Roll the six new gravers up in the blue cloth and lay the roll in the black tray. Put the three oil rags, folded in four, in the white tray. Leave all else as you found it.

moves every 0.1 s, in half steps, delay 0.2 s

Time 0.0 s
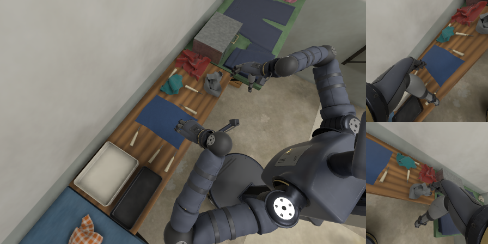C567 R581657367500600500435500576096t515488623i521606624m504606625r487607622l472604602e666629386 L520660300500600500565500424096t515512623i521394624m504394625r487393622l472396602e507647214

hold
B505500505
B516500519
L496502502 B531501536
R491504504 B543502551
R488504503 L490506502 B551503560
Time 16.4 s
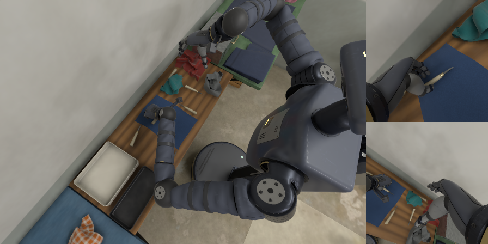C567 R518624368500600500414500552096t515488623i521606624m504606625r487607622l472604602e593597413 L476705340500600500577500436029t515475625i521431625m504431625r488431621l472428609e496654243

L508494464500498500500i500499500m500499500
L516498445500496500500
L518498431500496500500t500501500l500499500
L522496419498496501500e505488426
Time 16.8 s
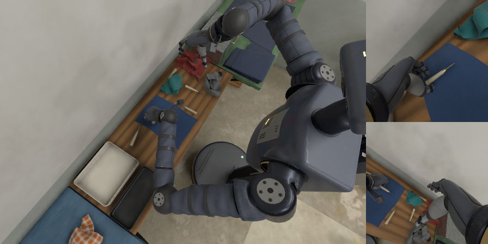C567 R518624368500600500414500552096t515488623i521606624m504606625r487607622l472604602e593597413 L478703333500600500578500438031t515476625i521430626m504430625r488429621l472428609e496653235

L527498410497494499500i500499500m500499500r500499500e508484418
L529500405499492498500e515482413
L530500402500494500500t500501500r500499500l500499500
L530498402500494500500
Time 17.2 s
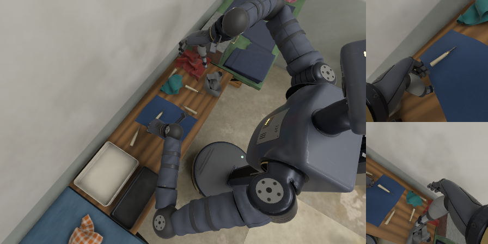C567 R518624368500600500414500552096t515488623i521606624m504606625r487607622l472604602e593597413 L484703313500600500581500441033t515477625i521429626m504429625r488429621l472427609e498650217

L529498405499494498500i500499500m500499500r500499500
L526500413497496499500
L523500423498496501500t500501500l500499500
L521500437
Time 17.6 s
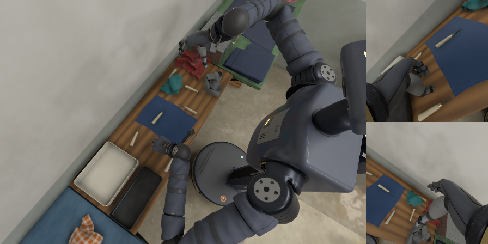C567 R518624368500600500414500552096t515488623i521606624m504606625r487607622l472604602e593597413 L491702292499600500583500445034t515478625i521428626m504428625r488428621l472426609e505644198

L515502450499498498500
L513510464
L510518472
L509528476
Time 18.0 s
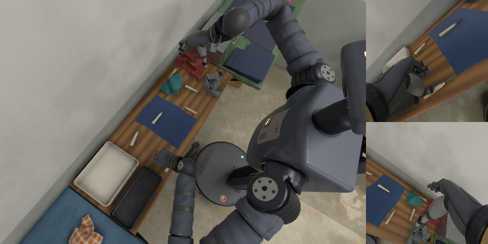C567 R518624368500600500414500552096t515488623i521606624m504606625r487607622l472604602e593596413 L495703280500600500584500446035t515478625i521428626m504428625r488427621l472425609e510637188

L509534481
L504532485
L502526490
L502514495
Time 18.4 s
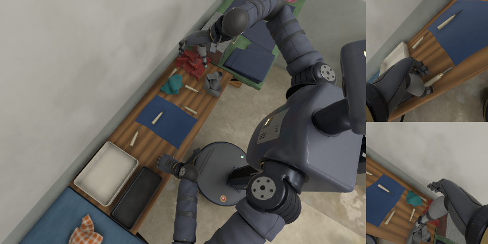C567 R518624368500600500414500552096t515488623i521606624m504606625r487607622l472604602e593596413 L496710276500600500584500446035t515478625i521428626m504428625r488427621l472425609e513637185

L502504499
hold
hold
Lt500495500i500505500m500504500r500504500l501504500
Lt500494500i500506500m500505500r500505500l501505500
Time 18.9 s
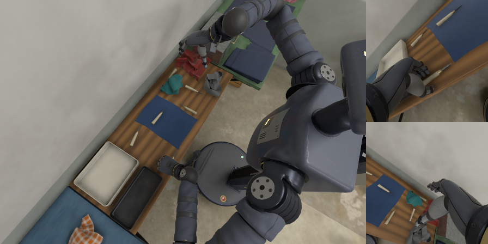C567 R518624368500600500414500552096t515488623i521606624m504606625r487607622l472604602e593596413 L497712275500600500584500446035t515478625i521428626m504428625r488427621l472425609e513637185

Lt500494500i500506500m500505500l500505500
Lt500494500i500506500m500505500r500505500l500505500
Lt500495500i500506500m500505500r500505500l500505500
Lt500495500i500506500m500505500r500505500l500505500
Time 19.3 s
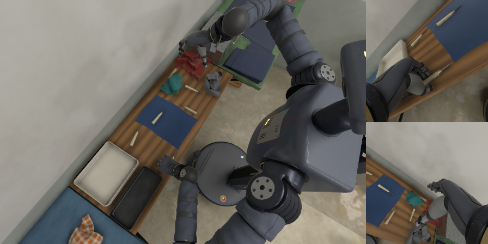C567 R518624368500600500414500552096t515488623i521606624m504606625r487607622l472604602e593596413 L497712275500600500584500446022t515472625i521435626m504434625r488433621l472431609e513637185

Lt500495500i500506500m500505500r500505500l500506500
Lt500495500i500506500m500505500r500505500l500506500
Lt500499500i500501500m500505500r500505500l500506500
Lt500500499i500501499m500505500r500505500l500506500
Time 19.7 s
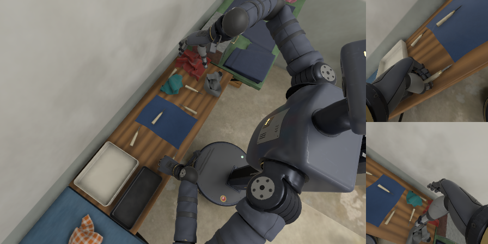C567 R518624368500600500414500552096t515488623i521606624m504606625r487607622l472604602e593596413 L497712275500600500584500446011t515467625i521441626m504440625r488440622l472438609e513637185

Lt500494498i500505498m500501499r500507500l500506500
Lt501489497i500507498r500506500
Lt501484496i500508498m501500499r500503499
Li500508498m501502499
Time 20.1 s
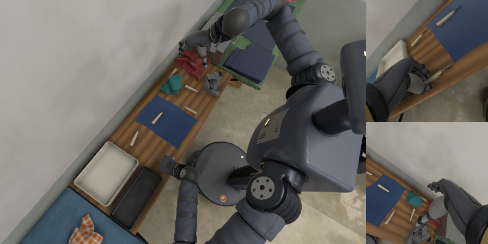C567 R518624368500600500414500552096t515488623i521606624m504606625r487607622l472604602e593596413 L497712275500600500584500446010t515468625i521442626m504442625r487445622l472446610e513637185

Lr501503499
Li499509497r501503499
hold
hold
L500484504
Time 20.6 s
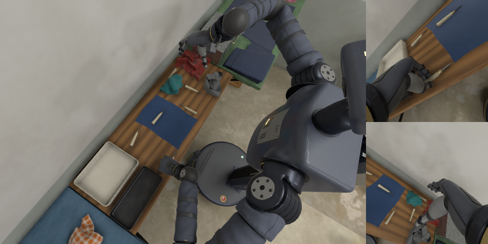C567 R518624368500600500414500552096t515488623i521606624m504606625r487607622l472604602e593596413 L497711275500600500584500446009t516466625i521442626m504442625r488445622l472446609e513637185

L499466509
L497462514
L498468520
L496480532e482512523
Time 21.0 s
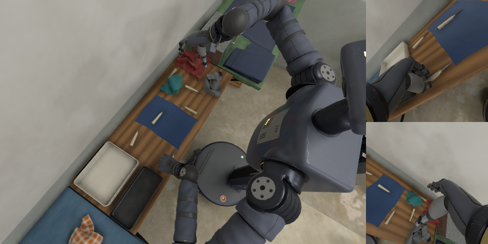C567 R518624368500600500414500552096t515488623i521606624m504606625r487607622l472604602e593596413 L496706277500600500584500446009t516466625i521442626m504442625r488445622l472446609e512636185

L494494542e476522536
L488500558500502500500
L485502572500504500500
L482500584
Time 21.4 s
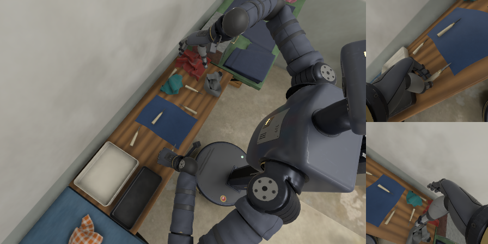C567 R518624368500600500414500552096t515488623i521606624m504606625r487607622l472604602e593596413 L495704287500600500584500446009t516466625i521442626m504442625r488445622l472446609e507641193

L478498592500504500500
L477498595
L478500596501504502500
L477500595501504502500e479520587
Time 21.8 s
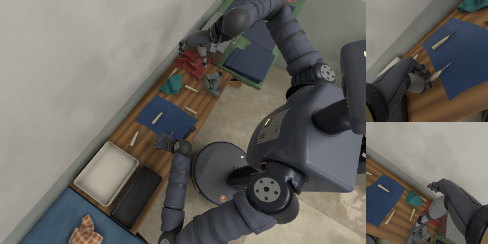C567 R518624368500600500414500552096t515488623i521606624m504606625r487607622l472604602e593596413 L490704306500600499582499443009t516466625i521442626m504442625r488445622l472446609e501651212

L480498585501504502500e483510581
L484498574
L487500562500502500500
L491502545
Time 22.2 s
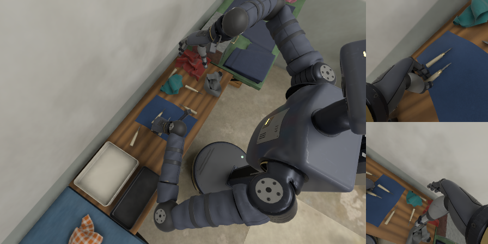C567 R518624368500600500414500552096t515488623i521606624m504606625r487607622l472604602e593596413 L485704326500600499581500441009t516466625i521442626m504442625r488445622l472446609e497654230

L496506530
L498516520t499486495r500503498
L500526515
L500528511
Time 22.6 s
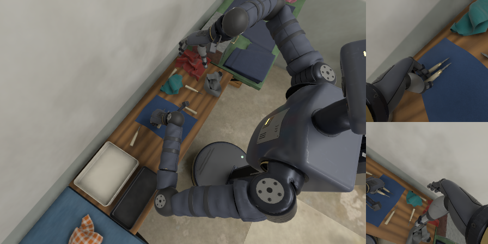C567 R518624368500600500414500552096t515488623i521606624m504606625r487607622l472604602e593597413 L484706333500600499580499440009t516466625i521442626m504442625r488445622l472446609e497656238

L499522507
L502512504
hold
L500500500
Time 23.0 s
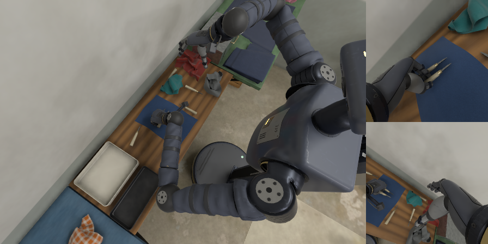C567 R518624368500600500414500552096t515488623i521606624m504606625r487607622l472604602e593597413 L484710335500600499580500441009t515466625i521442626m504442625r487445621l472446609e499658240

hold
Lt499490497i500506498r500502499
Lt500497499i500502499m500501500r500501500
Lt500501500i500499500m500499500r500499500l500499500
Lt500502500i500498500m500497500r500498500l500497500
Lt500503500i500497500m500496500r500496500l500496500
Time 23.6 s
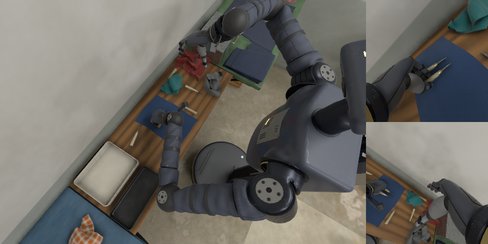C567 R518624368500600500414500552096t515488623i521606624m504606625r487607622l472604602e593597413 L484710335500600499580500440011t516468625i521441626m504442625r487445622l472446609e499658240

Lt500504500i500496500m500495500r500495500l500495500
Li500495499r500492500l500490500
Lt500501499l500491500
Li500498500
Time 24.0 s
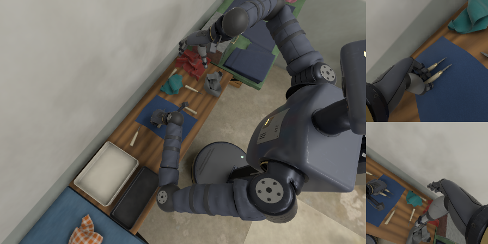C567 R518624368500600500414500552096t515488623i521606624m504606625r487607622l472604602e593597413 L484710335500600499580500440020t515472625i521437626m504437625r487439621l472440609e499658240

Lm500499500
Li500501500
hold
hold
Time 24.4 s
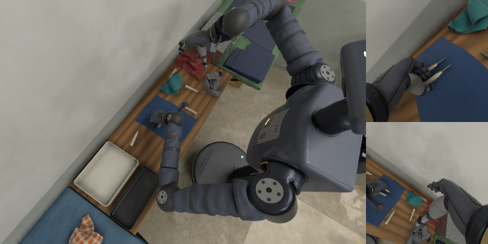C567 R518624368500600500414500552096t515488623i521606624m504606625r487607622l472604602e593597413 L484710335500600499580500440021t516471624i521435626m504436625r487435621l472433609e499658240

hold
L499484498i500499500m500499501r500499500l500499500
L499468498t499502501i500498500m500498501r500498500l500498500
L499464498m500498500
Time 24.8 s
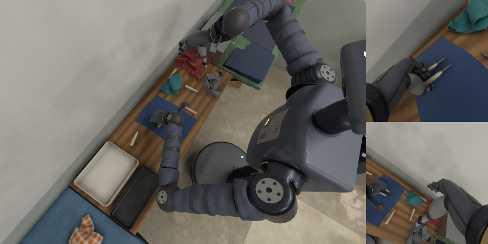C567 R518624368500600500414500552096t515488623i521606624m504606625r487607622l472604602e593597413 L483709335500600499580500440020t516471624i521436625m504436625r487435622l472433609e498658239

L498470496t500502500i500498500m500498500r500498500l500497500
L486482488500498500500e491484489
L473494477500494500500t500502500i500498500m500498500r500498500l500498500
L455498465500490500500i500498500
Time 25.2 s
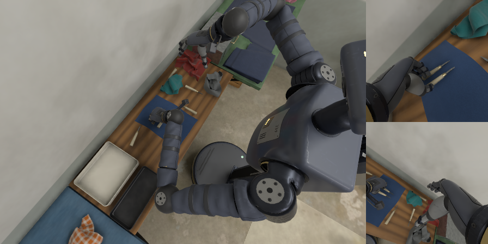C567 R518624368500600500414500552096t515488623i521606624m504606625r487607622l472604602e593596413 L482703334500600499581500441025t515473624i521433625m504433625r487432622l472430609e497655238

L438498457500488500500t500503500i500497500m500497500r500498500l500498500
L428498448500486500500t500502500i500498500
L424500444500484500500t500502500i500498500m500497500r501498500l500497500
L424500445500484500500e495480463
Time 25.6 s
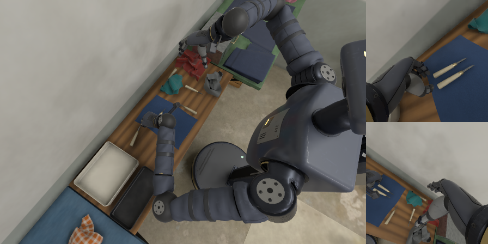C567 R518624368500600500414500552096t515488623i521606624m504606625r487607622l472604602e593597413 L469702325500600499586500449030t515476624i521430625m504430625r487430622l472428609e496652231

L428498448500486500500t500502500i500498500m500498500r500497500l500498500e496480469
L439498459501490502500r500498500e499486477
L454500468500492500500e499490483
L469506478
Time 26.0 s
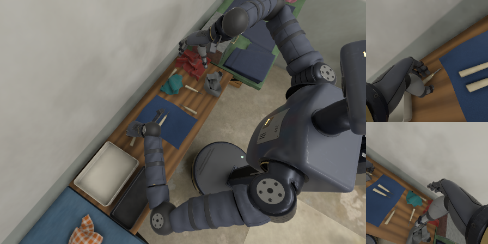C567 R518624368500600500414500552096t515488623i521606624m504606625r487607622l472604602e593596413 L454702313500600500591500458034t515478624i521428625m504428625r488428622l472426609e495648224

L480514489
L488526492
L491536493
L493536494
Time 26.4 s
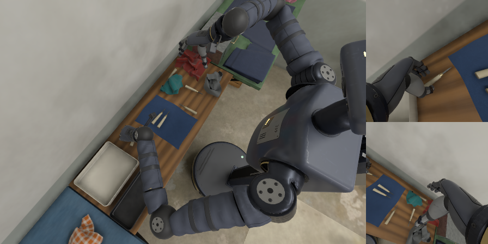C567 R518624368500600500414500552096t515488623i521606624m504606625r487607622l472604602e593597413 L449706310500600499591500459035t515478624i521428625m504428625r488427622l472426609e496649223

L497528497
L497514499
hold
hold
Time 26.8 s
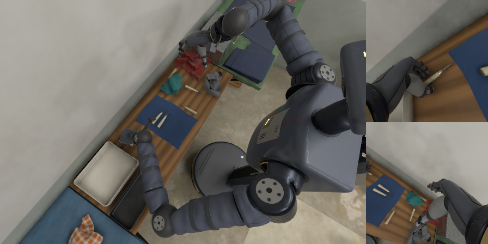C567 R518624368500600500414500552096t515488623i521606624m504606625r487607622l472604602e593597413 L447712309500600499591500459035t515478624i521428625m504428625r488427622l472426609e497651223

Lt500495500i500504500m500505500r500504500l500504500
Li500505500r500505500l500505500
Lt500495500i500505500m500505500r500505500
Lt500496500i500505500m500506500r500505500l501506500
Lt500496500i500505500m500505500r500505500l501506500
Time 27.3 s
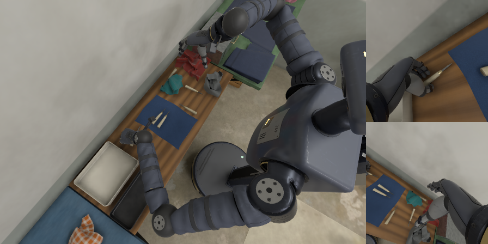C567 R518624368500600500414500552096t515488623i521606624m504606625r487607622l472604602e593597413 L447712309500600499591500459026t515473624i521433625m504433626r488432622l472430609e497651223

Lt500496500i500505500m500506500r500505500l500506500
Lt500496500i500505500m500506500r500505500l500506500
Lt500496500i500505500m500506500r500505500l500506500
Lt500496500i500506500m500506500r500505500l500506500
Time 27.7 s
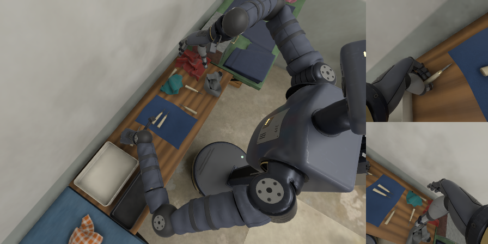C567 R518624368500600500414500552096t515488623i521606624m504606625r487607622l472604602e593597413 L447712309500600499591500459013t515468624i521439626m504441626r488439622l472439610e497651223

Lt500500499i500506500m500503500r500505500l500506500
Lt500496499i500502499m500501499r500506500
Lt501491497i500503498m500501498
Lt501485496i500503498m500502498
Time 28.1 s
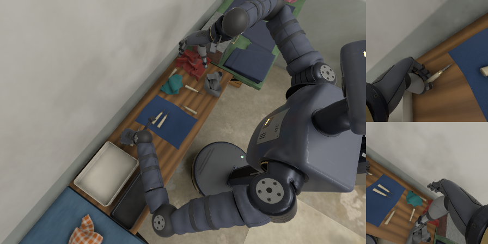C567 R518624368500600500414500552096t515488623i521606624m504606625r487607622l472604602e593597413 L447711309500600499591500459011t515469624i521443626m504443626r488444622l472445610e497651223

Lt501487496i499505498r500502499
Li499506498m500503499
Lt500489497i499507498
hold
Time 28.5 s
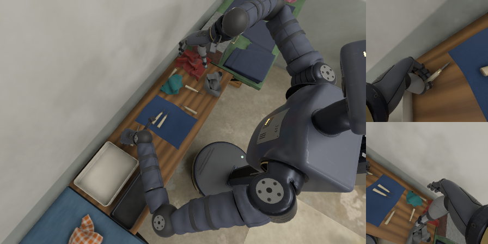C567 R518624368500600500414500552096t515488623i521606624m504606625r487607622l472604602e593597413 L447712309500600499591500459009t516466624i521441626m504443625r487446622l472446610e497651223

hold
L503482501
L503464503
L507456506
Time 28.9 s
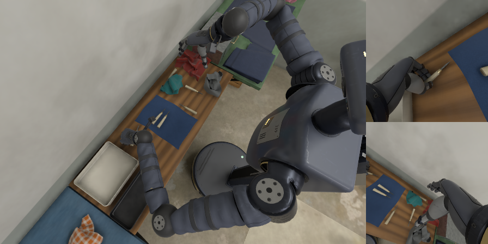C567 R518624368500600500414500552096t515488623i521606624m504606625r487607622l472604602e593597413 L448710309500600499591500459009t516466624i520441626m504443625r487446622l472446610e496650223

L510458509
L516472513500502500500
L523488518500504500500
L538496534500510500500e496500515
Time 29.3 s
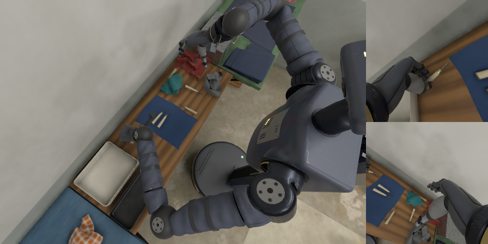C567 R518624368500600500414500552096t515488623i521606624m504606625r487607622l472604602e593597413 L450702311500600500591500459009t516466624i520441626m504443625r487446622l472446610e495648223

L555496548500516500500e495502524
L566496559500520500500t499489497e498508531
L575500564500524500500
L572500563500524500500
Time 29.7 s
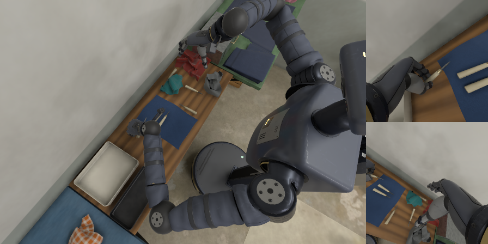C567 R518624368500600500414500552096t515488623i521606624m504606625r487607622l472604602e593597413 L461701321500600500586500449009t516466624i520441626m504443625r487446622l472446610e495649228

L566500557500520500500
L552500545500514500500
L538502534499510498500
L525510524
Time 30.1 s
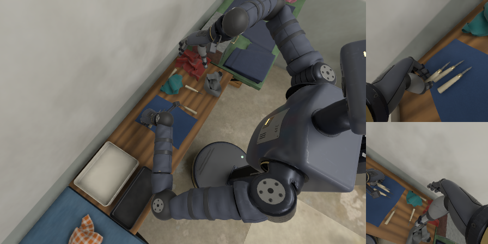C567 R518624368500600500414500552096t515488623i521606624m504606625r487607622l472604602e593597413 L475701333499600499577500437009t515466624i520441626m504443625r487446622l472446610e495652236

L516520517
L509526511e504508509
L505524507
L503512503t498489496
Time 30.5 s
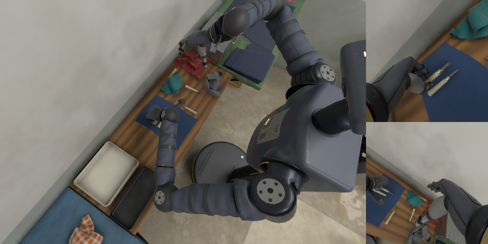C567 R518624368500600500414500552096t515488623i521606624m504606625r487607622l472604602e593597413 L479705338500600499576499435009t515466624i520441626m504443625r487446622l472446610e496654241

hold
hold
hold
L499500498501502502500
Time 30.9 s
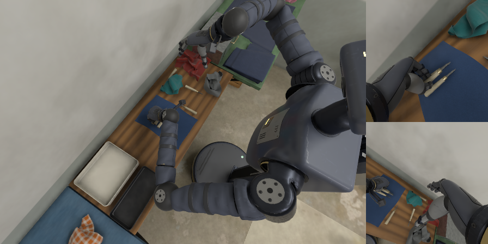C567 R518624368500600500414500552096t515488623i521606624m504606625r487607622l472604602e593597413 L480707338500600499576499435009t515466624i520441626m504443625r487446622l472446610e497655241

L501502497501504502500
L502502499500504500500
hold
hold
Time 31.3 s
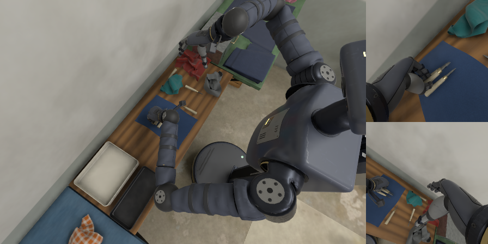C567 R518624368500600500414500552096t515488623i521606624m504606625r487607622l472604602e593597413 L480707338499600499575500433009t515466624i520441626m504443625r487446622l472446610e497655240

Lt499495499i500504499m500501500r500501499
Lt500501500i500501500m500501500r500501500
Lt500501500i500498500m500498500r500498500l500498500
Lt500502500i500497500m500497500r500497500l500497500
Lt500503500i500495500m500495500r500495500l500495500
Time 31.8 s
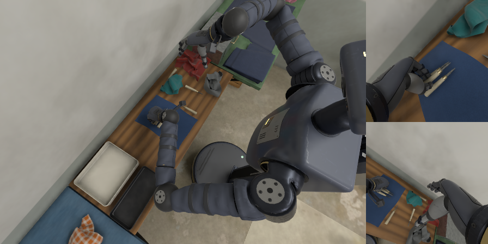C567 R518624368500600500414500552096t515488623i521606624m504606625r487607622l472604602e593597413 L480707338499600499575500433011t515468624i520441626m504443626r487445622l472446610e497655240

Lt500505500i500494500m500493500r500492500l500494500
Lt500502500i500496500r500491500l500490500
Lr500494500l501493500
Ll500494500
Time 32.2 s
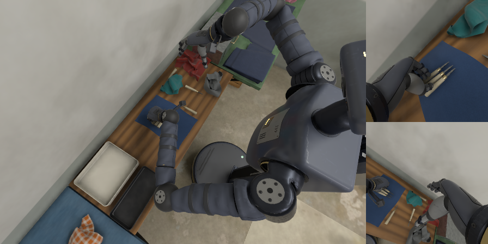C567 R518624368500600500414500552096t515488623i521606624m504606625r487607622l472604602e593597413 L480707338499600499575500433021t515472624i520435626m504436626r487438622l472439610e497655240

hold
hold
hold
L502480499500504500500t500501500i501499500m500499500r500499500l500499500
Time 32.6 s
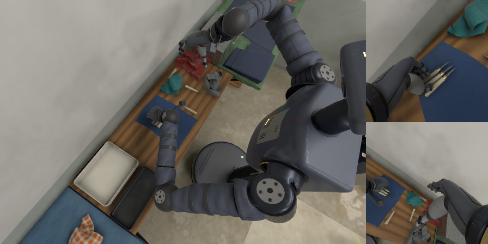C567 R518624368500600500414500552096t515488623i521606624m504606625r487607622l472604602e593597413 L480707338499600499575500433022t515472624i520434626m504434626r487434622l472432610e497655240

L504462500500508500500t500502500i501498500m500498500r500498500l500498500
L507464501500512500500
L510478502500514500500
L512488503500518500500
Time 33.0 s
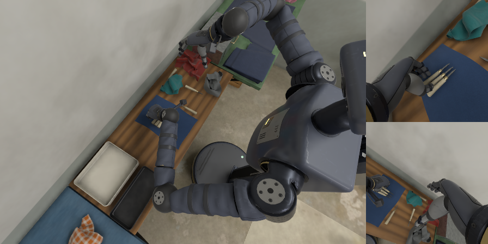C567 R518624368500600500414500552096t515488623i521606624m504606625r487607622l472604602e593597413 L481701338499600499571500429025t515473624i521433626m504433626r487433622l472430610e495653239

L518496506500520500500
L524500509499522498500
L529502512499524498500
L533500512500526500500
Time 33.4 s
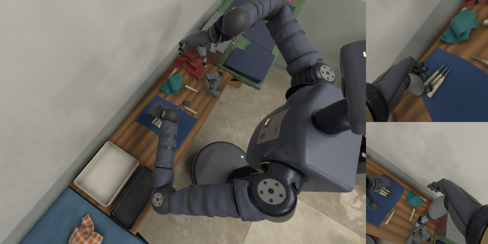C567 R518624368500600500414500552096t515488623i521606624m504606625r487607622l472604602e593597413 L485700339500600499559500419026t515473624i521432626m504432626r487432622l472430610e494651239

L536500513502530499500t500501500r500499500e494490502
L538500517502530499500
L539500516500530500500
L544500516500534500500
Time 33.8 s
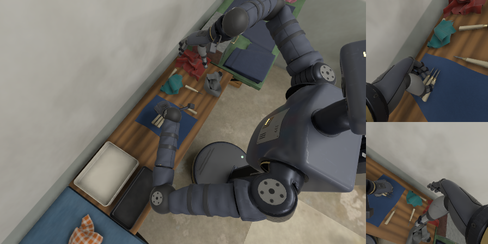C567 R518624368500600500414500552096t515488623i521606624m504606625r487607622l472604602e593597413 L492700343499600500540500408027t515474624i521432626m504432626r487432622l472430610e494650240

L545500518500534500500m500499500l500499500
L545500518500534500500
L545500518499534498500
L545500518499534498500
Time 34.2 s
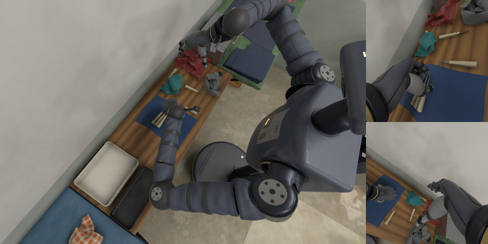C567 R518624368500600500414500552096t515488623i521606624m504606625r487607622l472604602e593597413 L502700347499600500515500401027t515474624i521432626m504432626r487431622l472429610e493649243

L545498518500534500500i500499500
L544498516500534500500
L541500515500534500500
L539500514502532499500
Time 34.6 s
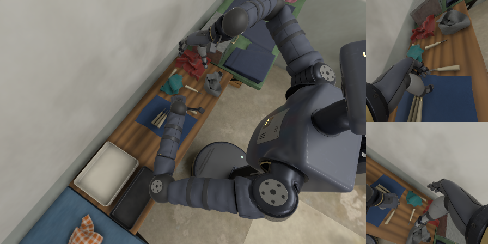C567 R518624368500600500414500552096t515488623i521606624m504606625r487607622l472604602e593597413 L512700351499600499488499401028t515474624i521432626m504432626r487431622l472429610e493648249

L536500513499530498500t500501500r500499500
L531500511500530500500e500490526
L527502508500528500500
L525510507500528500500
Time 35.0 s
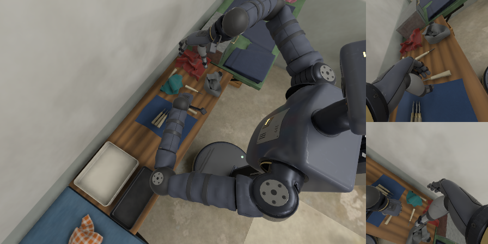C567 R518624368500600500414500552096t515488623i521606624m504606625r487607622l472604602e593597413 L520700354499600500465499407028t514475624i521431626m504432626r487431622l472429610e493646255

L523518503499526498500
L519526503499522498500
L513530501500518500500
L507520501500512500500
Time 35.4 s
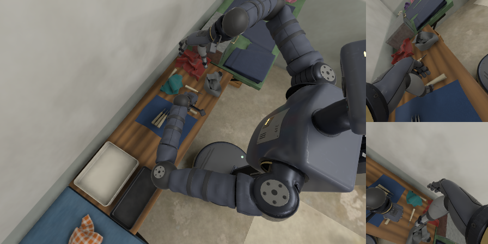C567 R518624368500600500414500552096t515488623i521606624m504606625r487607622l472604602e593597413 L525704355500600499447499415029t514475624i521431626m504432626r487430622l472429610e495648259

hold
hold
hold
L499510498
L499522498
